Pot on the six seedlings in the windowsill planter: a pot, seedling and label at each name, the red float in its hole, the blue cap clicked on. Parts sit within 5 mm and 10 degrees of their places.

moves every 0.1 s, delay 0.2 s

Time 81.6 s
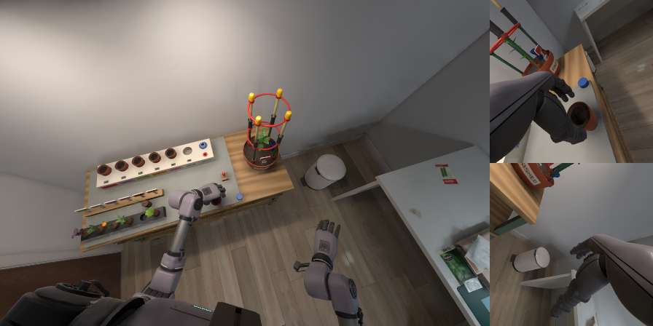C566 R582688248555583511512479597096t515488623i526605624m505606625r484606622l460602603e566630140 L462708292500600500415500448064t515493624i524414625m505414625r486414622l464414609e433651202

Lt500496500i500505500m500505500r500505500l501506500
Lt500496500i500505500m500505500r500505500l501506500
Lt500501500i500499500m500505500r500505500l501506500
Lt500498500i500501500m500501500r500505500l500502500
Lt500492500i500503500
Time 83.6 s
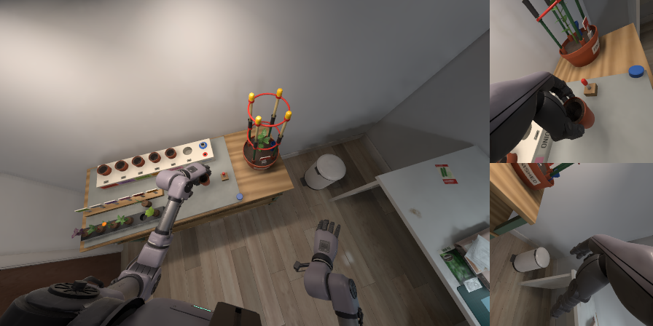C566 R582688248555583511512479597096t515488623i526605624m505606625r484606622l460602603e566630140 L443697321501600500444500417050t515486624i523420625m505421625r487428622l466427609e417650224

L469487548501480500500
L468488549501479501500
L468490549501480501500
L470494546501480501500
L473501541501483501500
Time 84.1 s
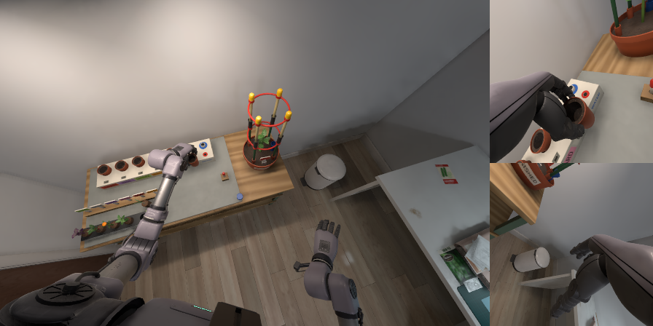C566 R582688248555583511512479597096t515488623i526605624m505606625r484606622l460602603e566630140 L427691346500600501477501403050t515486624i523420625m505421625r487428622l466427609e415647244

L479509532500486501500
L487513520500491501500
L494513510
L499509502
L500504500500500500500
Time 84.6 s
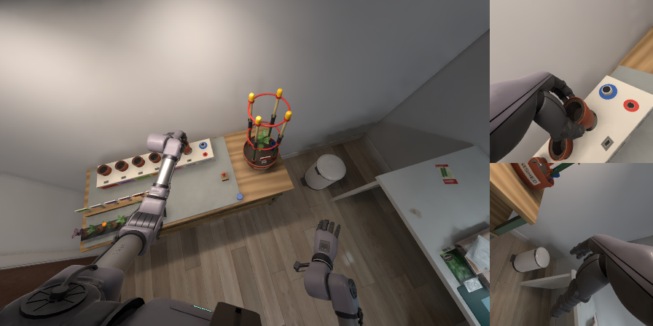C566 R582688248555583511512479597096t515488623i526605624m505606625r484606622l460602603e566630140 L415693363500600501502501400050t515486624i523420625m505421625r487428622l466427609e418643257

hold
hold
L501503499501500501500
L501506499501500502500
L501514498
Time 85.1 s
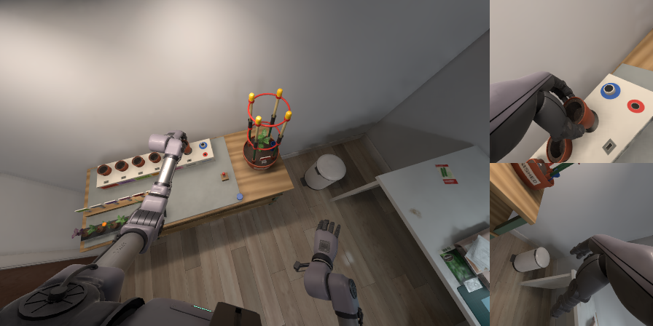C566 R582688248555583511512479597096t515488623i526605624m505606625r484606622l460602603e566630140 L415695363500600501502501400050t515486624i523420625m505421625r487428622l466427609e419643257

L501520499
L500523500
L500520501t501490499i499507499m500504499
L500513501t500497500i500502500m500501500
L500506500t500501500i500499500m500499500
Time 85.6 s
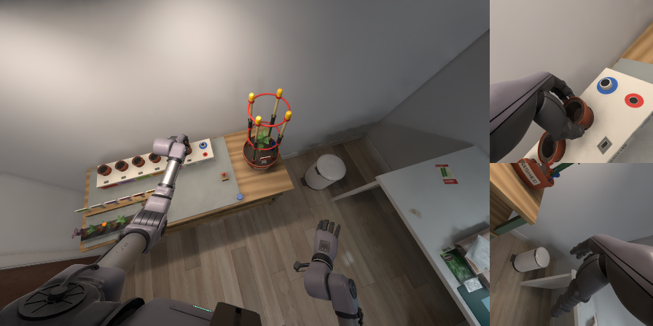C566 R582688248555583511512479597096t515488623i526605624m505606625r484606622l460602603e566630140 L415703363498600502502502400050t515486624i523420625m505421625r487428622l466427609e422643258

Lr500499500l500499500
Li500499500m500499500r500498500l500498500
Lt500501500i500499500m500499500
Lt500503500i500497500m500497500r500496500l499496500
Lt500507500i501493500m500494500r499492500l498492500
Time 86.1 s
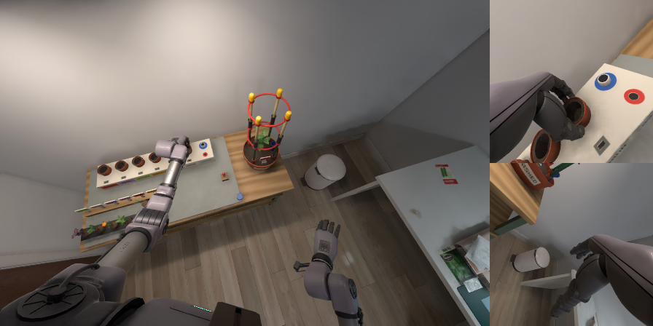C566 R582688248555583511512479597096t515488623i526605624m505606625r484606622l460602603e566630140 L415706363498600502502502400054t515488624i524419625m505419626r487426622l466426609e422643259

Lt500506500i501494500r499488500l498490500
Lt500503500i500497500r499490500l499494501
Ll499495500
L500497500
L500492500
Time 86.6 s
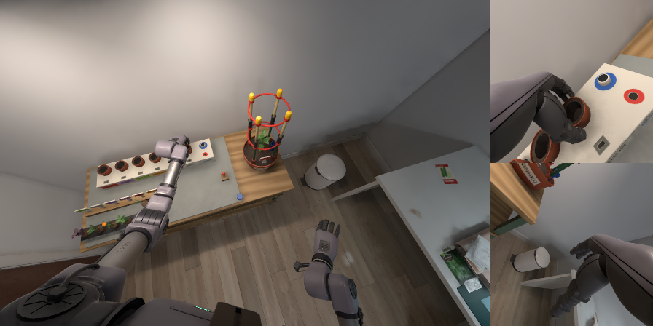C566 R582688248555583511512479597096t515488623i526605624m505606625r484606622l460602603e566630140 L415706363498600502502502400066t515494624i524412625m505413626r486414622l464415610e422643258

L498484498500498500500t500496500i500503500m500503500r500503500l501503500
L495475492499496500500i500501500m500501500
L490474483499492500500t501492500i500503500m500502499r500503500
L482481472500486500500t500499500m500502500
L477489464500482499500t500497500
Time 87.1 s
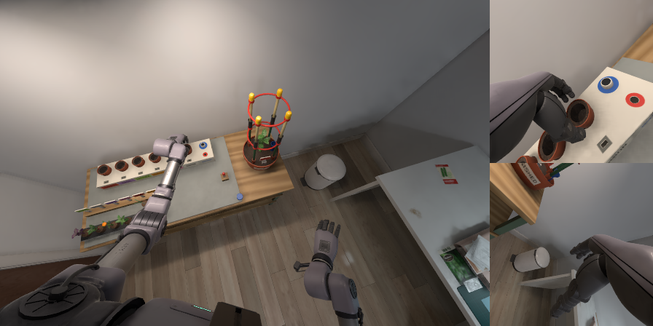C566 R582688248555583511512479597096t515488623i526605624m505606625r484606622l460602603e566630140 L414698361498600501506501400061t515491624i524414625m505414626r486415622l464416609e418644254

L476493460500480499500t500502500i500502500
L475494460500480500500i500501500
L475495461499480500500
L475495461499480500500
L475494461500480500500
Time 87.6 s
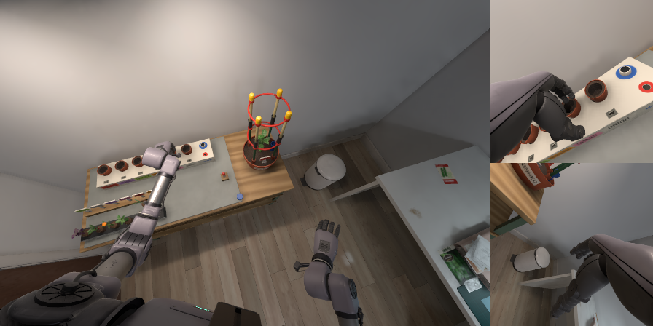C566 R582688248555583511512479597096t515488623i526605624m505606625r484606622l460602603e566630140 L403693342498600501537502407057t515489624i524417625m505416626r486416622l464417609e407646235

L476495460500481499500
L476495461499481499500
L475494461499480500500
L476494461500480500500
L476494461500481500500
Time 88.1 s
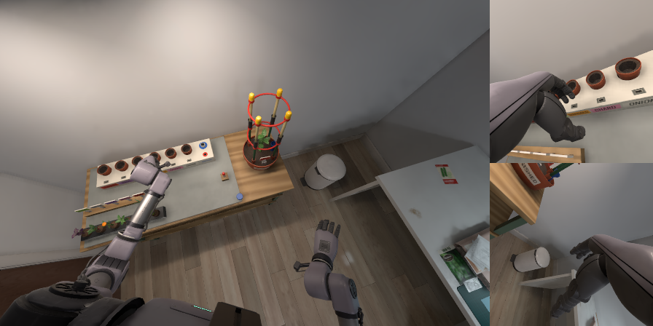C566 R582688248555583511512479597096t515488623i526605624m505606625r484606622l460602603e566630140 L390690322499600501567501426058t515490624i524417625m505416626r486416622l464417609e393640220

L475494461499480500500
L474495461499480500500
L475497461499480499500
L477500463500481499500
L478506465500482500500
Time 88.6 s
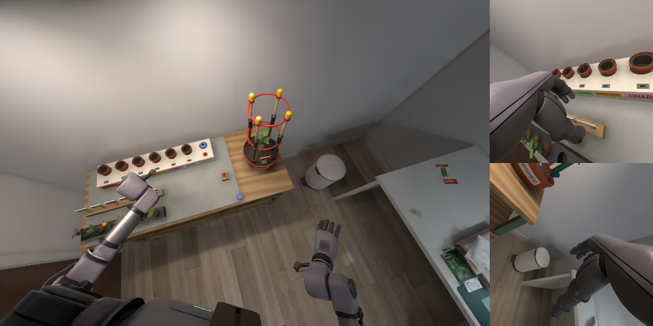C566 R582688248555583511512479597096t515488623i526605624m505606625r484606622l460602603e566630140 L377687302499600500589501454058t515490624i524417625m505416626r486416622l464417609e376626210

L483512473499486500500
L490514484499492500500
L496511493
L499506497500499500500
hold
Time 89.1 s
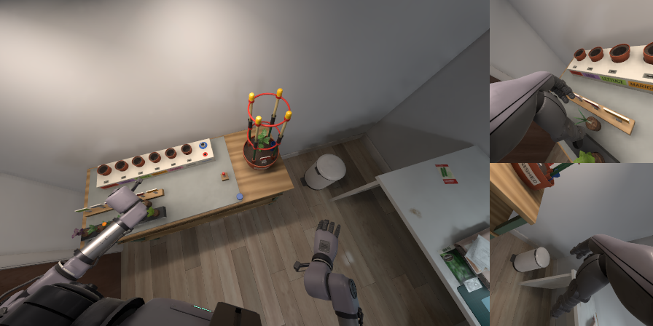C566 R582688248555583511512479597096t515488623i526605624m505606625r484606622l460602603e566630140 L369691288500600500597500476058t515490624i524417625m505416626r486416622l464417609e371620206

hold
hold
L500502500
L500507500
L500517500
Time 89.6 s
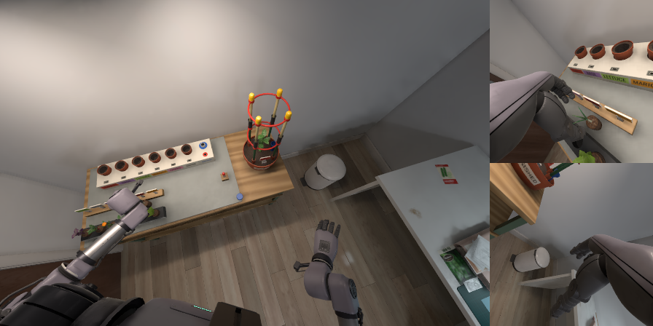C566 R582688248555583511512479597096t515488623i526605624m505606625r484606622l460602603e566630140 L369692288500600500597500476058t515490624i524417625m505416626r486416622l464417609e372620206

L500526501
L501532500
L501534500t500498500i500502500m500502500r500502500l500501500
L500534500t500495500i500505500m500505500r500505500l501505500
L500532500t500495500m500505500
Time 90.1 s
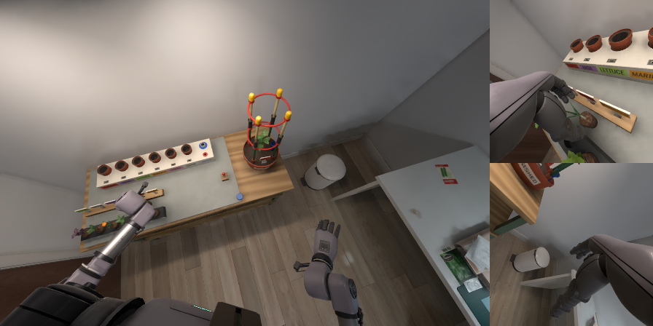C566 R582688248555583511512479597096t515488623i526605624m505606625r484606622l460602603e565630140 L369705288500600500597500476057t515489624i524417625m505417626r486416622l464417609e383631204

L500524500t500495500i500505500m500505500r500505500l501504500
L500516499t500496500i500505500m500506500r500505500l501504500
L500508500t500496500i500505500m500506500r500505500l501504500
Lt500496500i500505500m500506500r500505500l501504500
Lt500496500i500505500m500506500r500505500l501504500
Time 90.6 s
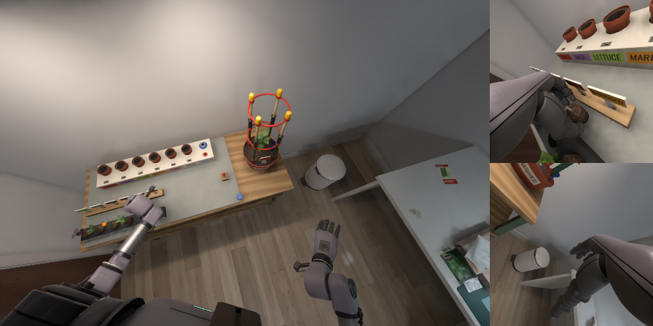C566 R582688248555583511512479597096t515488623i526605624m505606625r484606622l460602603e566630140 L369716288500600500597500476042t515482624i523425625m505426626r487424622l466424609e391638205

Lt500496500i500505500m500506500r500505500l501505500
Lt500496500i499505500m500506500r500505500l501505500
Lt500496500i499505500m500501500r500505500l501505500
Lt500501500i499505500r500505500l501505500
Lt500498500i500501500m500502499r501506500l501506500
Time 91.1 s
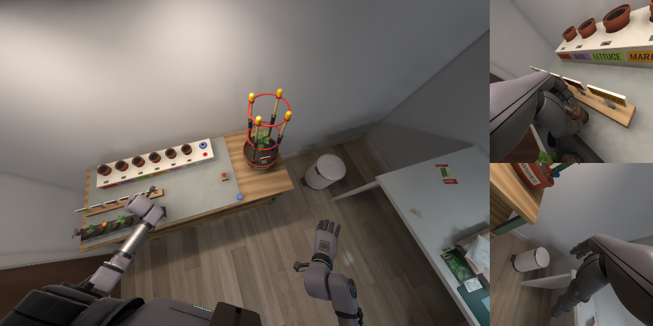C566 R582688248555583511512479597096t515488623i526605624m505606625r484606622l460602603e566630140 L369716288500600500597500476030t515478624i522432626m505433626r487432622l467431609e391638205

Lt500494499i500503499m500504499r500505500l501505500
Lt501493499
Li500503499m500504499r500503500l501503500
L500495500i500503499
L500489500t500494499
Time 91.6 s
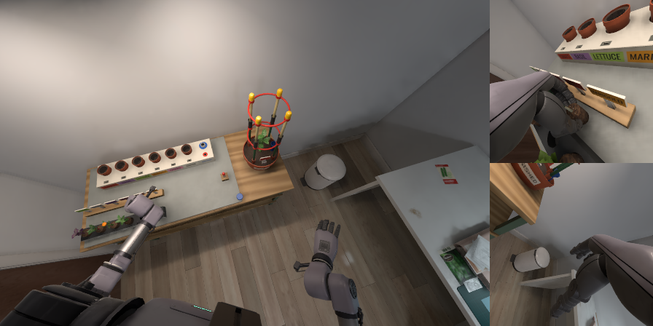C566 R582688248555583511512479597096t515488623i526605624m505606625r484606622l460602603e566630140 L369716288500600500597500476028t515477624i522433625m505434626r488439622l469438609e391638205

L499478500
L499468500
L500460503
L504459507500502499500t501493499i500504500
L512467520499506499500i500504499m500504499
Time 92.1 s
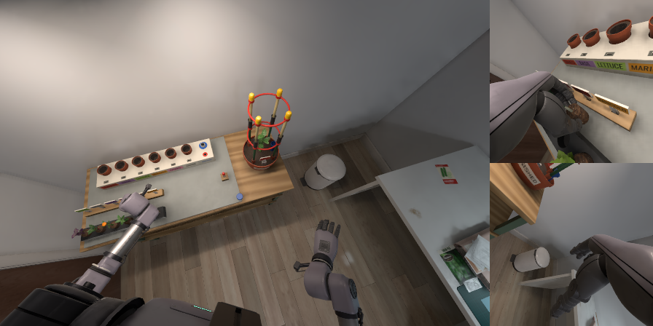C566 R582688248555583511512479597096t515488623i526605624m505606625r484606622l460602603e566630140 L369704288499600500597501476027t515476624i522434625m505434625r488440622l469439609e382631204

L520478533499510500500t501492498r500501500
L528488544500513500500i500504499l500501500
L530492547500514500500
L530494548500514500500
L529494548500514500500
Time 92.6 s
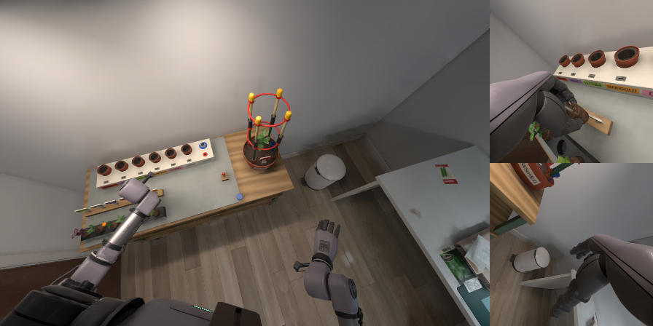C566 R582688248555583511512479597096t515488623i526605624m505606625r484606622l460602603e565630140 L379693305500600500592500460025t515475624i522434625m505435625r488441622l469440609e387637214

L529495548501515500500
L529494548501515500500
L530494548501514500500
L530494548500514500500
L530494548500515500500
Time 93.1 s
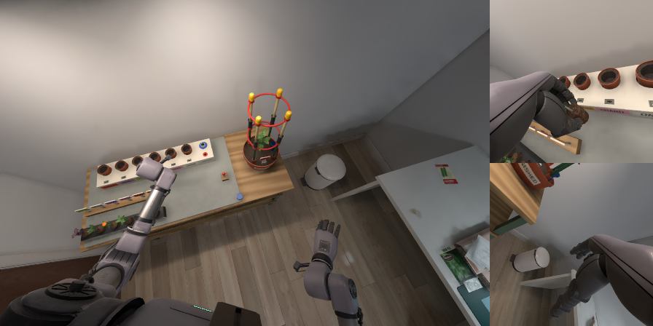C566 R582688248555583511512479597096t515488623i526605624m505606625r484606622l460602603e565630140 L394690330500600500578500438025t515475624i522434625m505435625r488441622l469440609e406646232

L530494548500515500500
L529495547501514500500
L529497546501514500500
L524504539501512500500
L519510531501509500500
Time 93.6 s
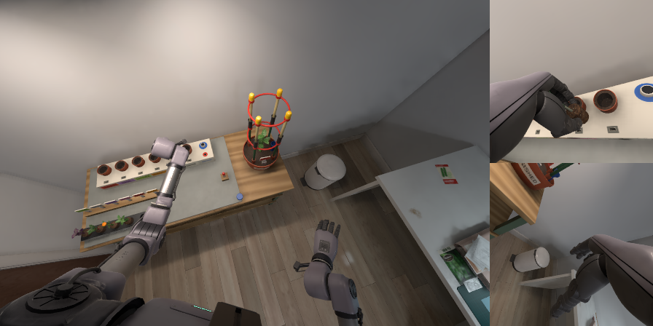C566 R582688248555583511512479597096t515488623i526605624m505606625r484606622l460602603e565630140 L410687354500600499560500420025t515475624i522435625m505435625r488441622l469440609e423646252

L512513518500505500500
L506511509
L501507502501501500500
hold
Lt500494499
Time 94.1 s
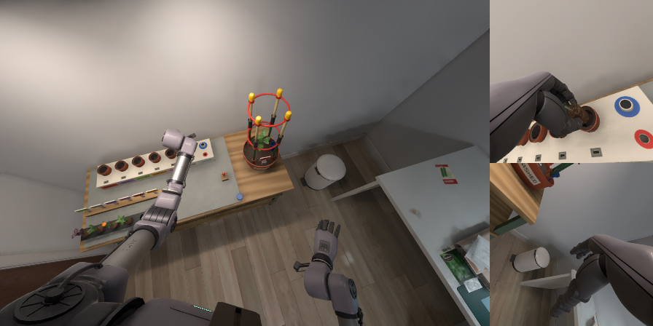C566 R582688248555583511512479597096t515488623i526605624m505606625r484606622l460602603e566630140 L416692363500600500552500415025t515475624i522435625m505435625r488441622l469440609e429643260

hold
hold
L500503501500500502500
L500506501500500504500
L501512501
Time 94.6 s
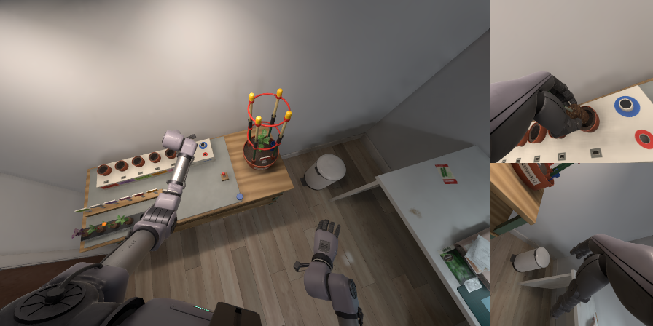C566 R582688248555583511512479597096t515488623i526605624m505606625r484606622l460602603e566630140 L415693363499600500552501415025t515475624i522435625m505435625r488441622l469440609e429643260

L500517500500500502500
L500520500
L501518500t500495499i500502499m500502499
L501511500t500498500i500501500m500501500
L500505500t500501500i500499500m500499500
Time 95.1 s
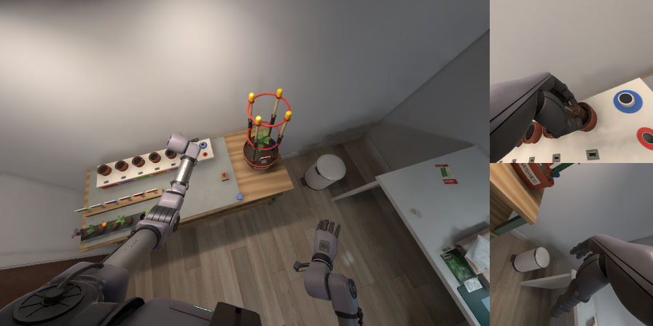C566 R582688248555583511512479597096t515488623i526605624m505606625r484606622l460602603e566630140 L415701363495600500552502415025t515475624i522435625m505435625r488441622l469440609e431643261

Lr500499500l500499500
Lt500501500i500499500m500499500r500498500l500498500
Lt500501500i500499500m500499500
Lt500503500i500497500m500497500r500496500l499496500
Lt500506500i501493500m500492500r499492500l498492500
Lt500510500i501490500m500489500r499490500l497488500
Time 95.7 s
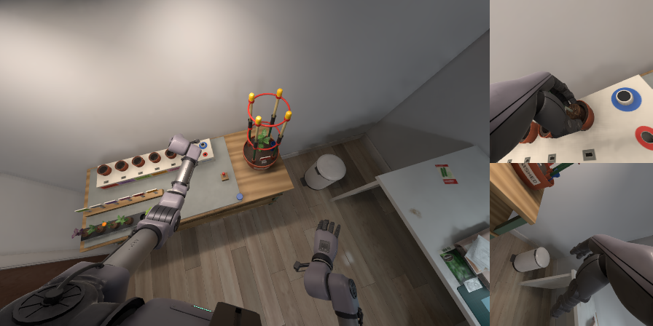C566 R582688248555583511512479597096t515488623i526605624m505606625r484606622l460602603e566630140 L415702363495600500552503415029t515477624i522433625m505433626r488439622l469439609e431643261

Lt500513500i501488500m500488500r499485500l497486501
Lt500509500i501491500m500491500r499487500l497486500
Lt500503500r499489500
Ll499495499
Li500499500
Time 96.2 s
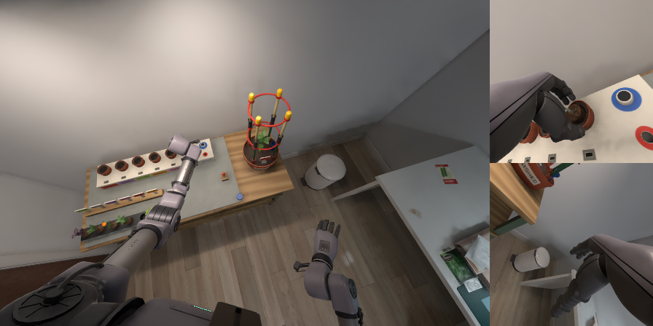C566 R582688248555583511512479597096t515488623i526605624m505606625r484606622l460602603e566630140 L415702363495600500552503415057t515491624i524419625m505419626r486422622l465420610e431643261

hold
L500499500t500499500r500499500
L500498500
L500498500
L500497500
L500496500
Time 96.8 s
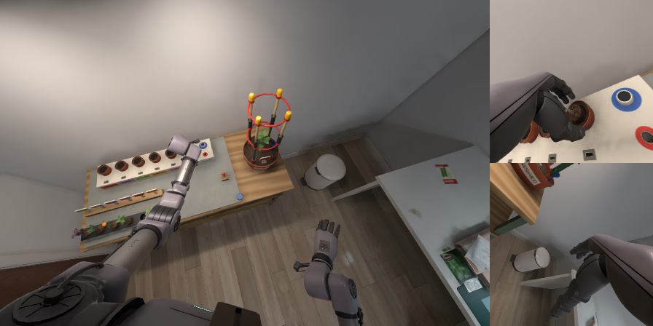C566 R582688248555583511512479597096t515488623i526605624m505606625r484606622l460602603e566630140 L415701363495600500552503415056t515489624i524417625m505418626r486417622l464417609e431643261

L500493500
L500488500
L500477500
L499466500
L498459498
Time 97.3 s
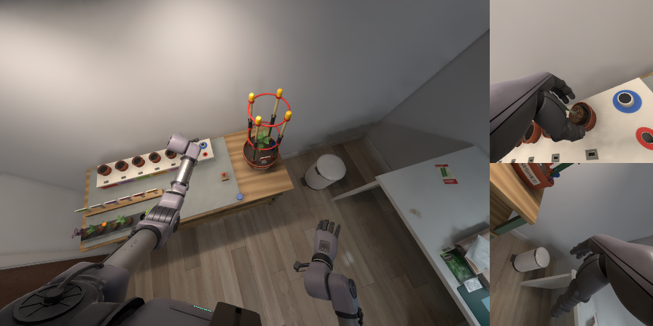C566 R582688248555583511512479597096t515488623i526605624m505606625r484606622l460602603e566630140 L415697363495600500552503415056t515489624i524417625m505418626r486417622l464417609e430643260

L494458494t500501500i500499500m500499500
L485469483499502499500
L474481471499505499500
L467496462499506499500
L465506460500506499500
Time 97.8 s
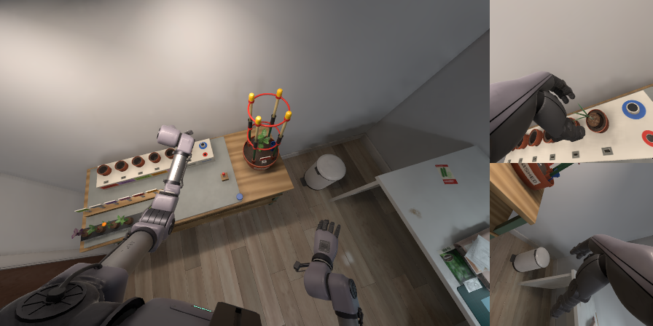C566 R582688248555583511512479597096t515488623i526605624m505606625r484606622l460602603e566630140 L411679359496600500550502414058t515490624i524417625m505417626r486417622l464417609e420644254

L466512460500506499500
L465515459499506499500
L465516459499506498500
L465515460500506498500
L464515460500506499500
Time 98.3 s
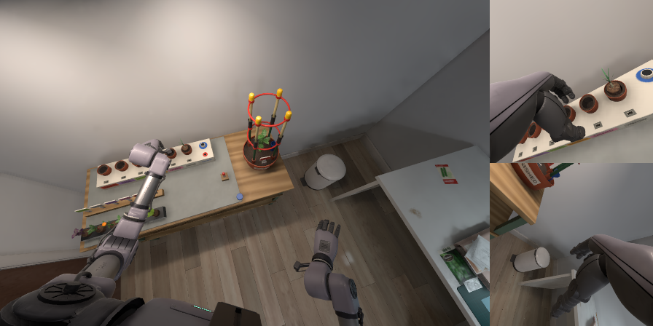C566 R582688248555583511512479597096t515488623i526605624m505606625r484606622l460602603e566630140 L394683338497600500541501409058t515490624i524417625m505417626r486417622l464417609e392639232

L466516461500505499500
L470514465500505499500
L473512469499505499500
L480509477499504499500
L487506485
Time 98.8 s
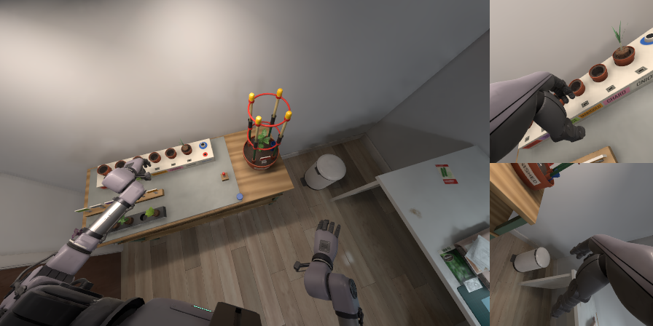C566 R582688248555583511512479597096t515488623i526605624m505606625r484606622l460602603e566630140 L377691319499600500531501405058t515490624i524417625m505417626r486417622l464417609e368617217

L495503493
L498501498
hold
hold
hold
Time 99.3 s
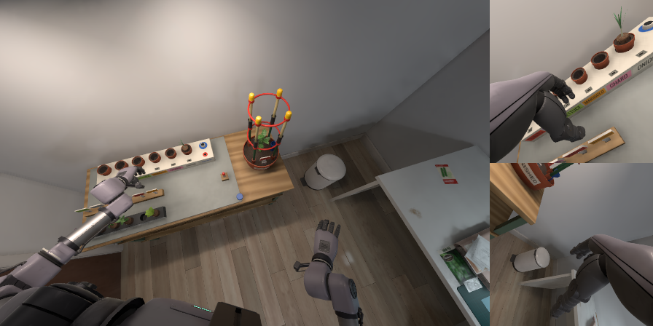C566 R582688248555583511512479597096t515488623i526605624m505606625r484606622l460602603e566630140 L372693313500600500529500404058t515490624i524417625m505417626r486417622l464417609e364612216

B501502507
B503506519
B506512535
B509517549
B511521560
B512524570
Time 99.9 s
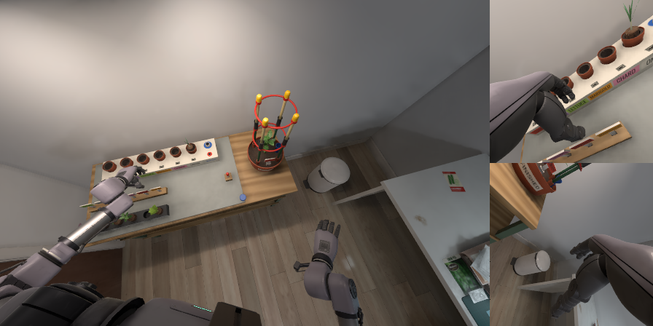C567 R580688251555583513509479597096t515488623i526605624m505606625r484606622l460602603e567631145 L368693310500600500532500405058t515490624i524417625m505417626r486417622l464417609e362612211

B513525575
B513526577
B513526576
B512525572
B510522564
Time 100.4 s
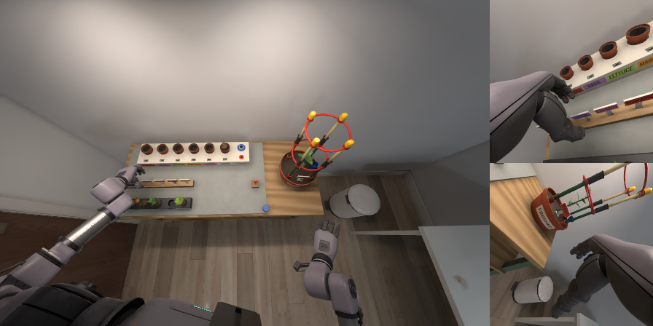C566 R578689256554583514507479597096t515488623i526605624m505606625r484606622l460602603e567631150 L364693310500600500534500406058t515490624i524417625m505417626r486417622l464417609e360612209

B508518552
B507513539
B505508526
hold
hold
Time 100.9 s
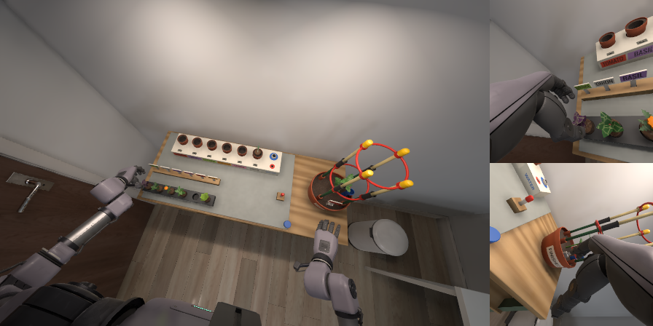C566 R582688251555583512510479597096t515488623i526605624m505606625r484606622l460602603e568630143 L370693311500600500531500405058t515490624i524417625m505417626r486417622l464417609e365611213

hold
hold
hold
hold
L501505500
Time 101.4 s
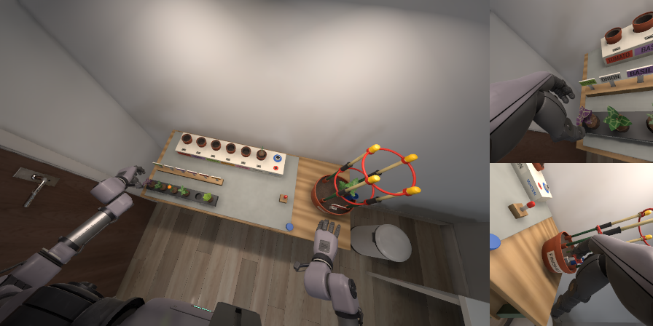C566 R585685248555583511513479597096t515488623i526605624m505606625r484606622l460602603e567627140 L375690314500600500528500404058t515490624i524417625m505417626r486417622l464417609e366609217

L502512501500501500500
L502523500
L501531500t500498500i500502500m500502500r500502500l500502500
L500537500t500495500i500505500m500505500r500505500l501505500
L500537500501500500500t500495500m500505500l501505500
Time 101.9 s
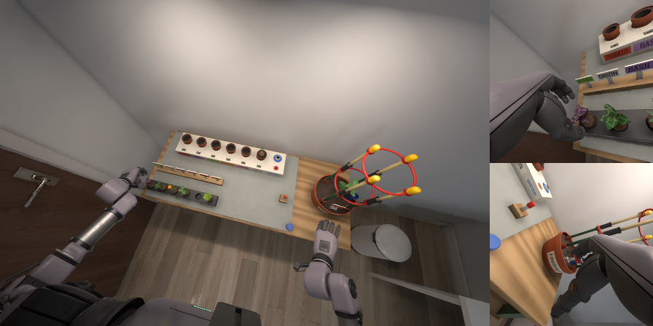C566 R585685248555583511513479597096t515488623i526605624m505606625r484606622l460602603e567627140 L375698314500600499527499404058t515490624i524417625m505417626r486417622l464417609e374619215

L500532500t500495500i500505500m500506500r500505500l501505500
L501522500t500496500i500505500m500506500r500505500l501505500
L500511501t500496500i500505500m500506500r500505500l501505500
Lt500496500i500505500m500506500r500505500l501505500
Lt500496500i500505500m500506500r500505500l501505500
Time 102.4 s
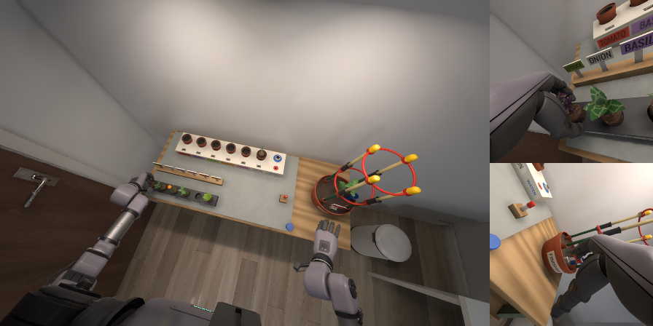C566 R585685248555583511513479597096t515488623i526605624m505606625r484606622l460602603e567627140 L375712315500600500527500404042t515483624i523425625m505426626r487425622l466426609e385630217

Lt500496500i500505500m500506500r500505500l501505500
Lt500496500i500505500m500506500r500505500l501505500
Lt500496500i500505500m500506500r500505500l501505500
Lt500501500i500505500m500501499r500505500l501505500
Li500505500r500505500l501505500
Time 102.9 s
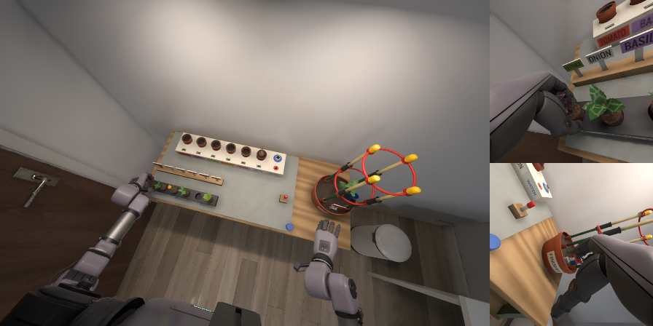C566 R585685248555583511513479597096t515488623i526605624m505606625r484606622l460602603e567627140 L375712315500600500527500404030t515478625i522432625m505434626r487433622l468433609e385630216

Lt500496500i500501500m500503499r501506500l501505500
L500500499t501490498i500502499m500504499
L500499499t501493499i500500499m500503500
L500496500t500494499i500502499m500504499r500502500l500501500
L500490500i500504499
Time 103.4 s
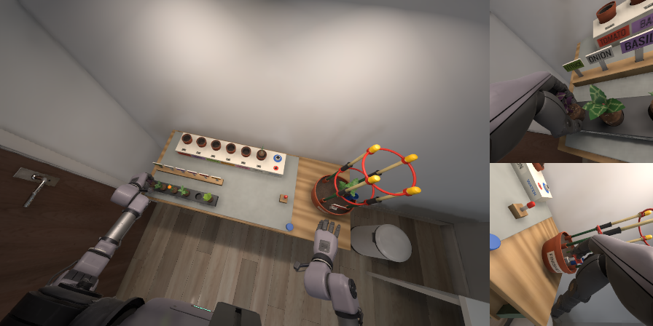C566 R585685248555583511513479597096t515488623i526605624m505606625r484606622l460602603e567627140 L375712314500600500527500404028t515477624i522434625m505435626r488440622l469440609e385630216

L500480500
L501471501t500494499
L506466506500502500500
L513468513500503500500
L523476523500506500500t501493499
